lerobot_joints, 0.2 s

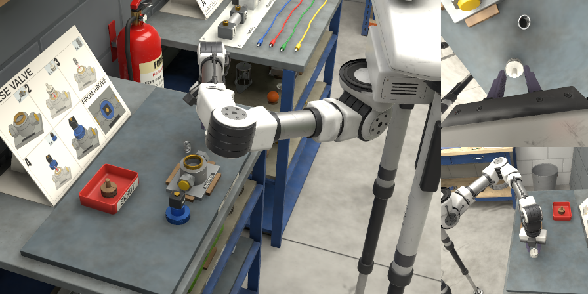R joints -39 102 89 124 -100 -84 -151, 605 -162 939, 0 0 -100, 92 -40 0, 38. Torso joints 639. Base. Camera 480 1257 1997, 6 -78 -62, -100 -7 0
{"j1.pos": -38.6, "j2.pos": 101.7, "j3.pos": 89.2, "j4.pos": 123.7, "j5.pos": -100.3, "j6.pos": -84.2, "j7.pos": -151.1, "grip.pos": 34, "t1.pos": 638.8, "forward.pos": 0.0, "left.pos": 0.0, "turn_left.pos": 0.0}

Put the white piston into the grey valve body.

{"j1.pos": -38.7, "j2.pos": 101.7, "j3.pos": 89.2, "j4.pos": 123.7, "j5.pos": -100.3, "j6.pos": -84.1, "j7.pos": -151.1, "grip.pos": 0, "t1.pos": 638.8, "forward.pos": 0.0, "left.pos": 0.0, "turn_left.pos": 0.0}
